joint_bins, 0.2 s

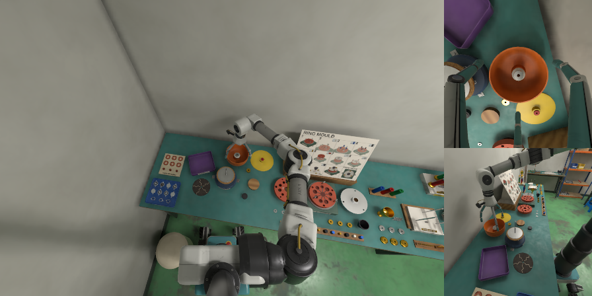R joints 73 23 -91 55 -99 74 -85, 640 -114 101, -1 0 -100, 47 -88 0, 174, tips 0 -94 200, 81 47 200, -81 46 200. Torso joints 489. Base. Camera 45 -7 1226, 48 0 -88, -1 -100 0

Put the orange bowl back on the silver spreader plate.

127 127 128 127 128 127 127 254 128 128 128 128 128 128 128 128 128 128 128 128 128
